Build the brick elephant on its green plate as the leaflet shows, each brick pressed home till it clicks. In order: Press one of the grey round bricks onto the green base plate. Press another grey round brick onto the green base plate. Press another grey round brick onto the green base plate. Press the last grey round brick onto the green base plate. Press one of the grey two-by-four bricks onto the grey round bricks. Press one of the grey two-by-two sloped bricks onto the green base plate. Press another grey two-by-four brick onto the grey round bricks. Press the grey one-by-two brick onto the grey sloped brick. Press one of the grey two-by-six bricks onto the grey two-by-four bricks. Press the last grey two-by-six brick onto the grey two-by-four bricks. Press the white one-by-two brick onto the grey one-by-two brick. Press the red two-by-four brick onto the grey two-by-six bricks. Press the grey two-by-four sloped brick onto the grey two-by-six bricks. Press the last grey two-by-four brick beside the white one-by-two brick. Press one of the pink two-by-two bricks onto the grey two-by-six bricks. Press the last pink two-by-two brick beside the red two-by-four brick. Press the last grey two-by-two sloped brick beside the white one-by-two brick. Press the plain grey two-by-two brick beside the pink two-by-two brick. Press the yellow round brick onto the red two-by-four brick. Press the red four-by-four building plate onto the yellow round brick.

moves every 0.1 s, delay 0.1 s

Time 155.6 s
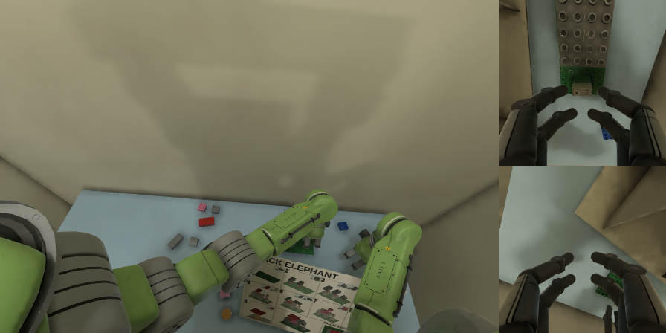C554 R593700301500600500409500458024t518480646i518520646m482520646r482481646e552635236 L558711325509600500509499600047t518531647i518469647m482480644r482520644e493628281

L461486504500497501500t500517500i500481500m500476502r500524502
L453489506499497502500t500517500i500481500m500478501r500522501
L449492506499497502500t500515500i500484500m500482500r500518500
L448494506500496502500t500508500i500492500
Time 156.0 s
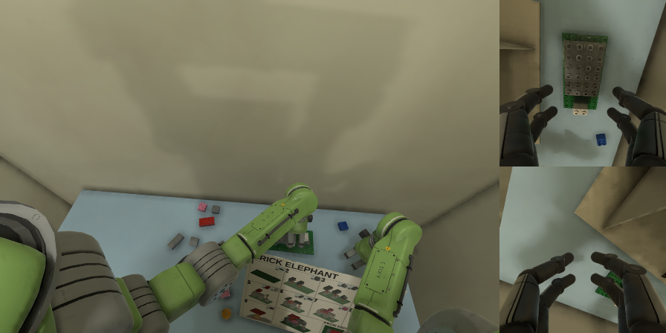C554 R593700302500600500409500458024t518480646i518520646m482520646r482481646e552635236 L541706327508600500505500600092t518554647i518446647m482450647r482550647e481631276

L448497506500496502500i500498500
L448498506500496502500
L448499505500496502500r500501500
L448500505500497502500
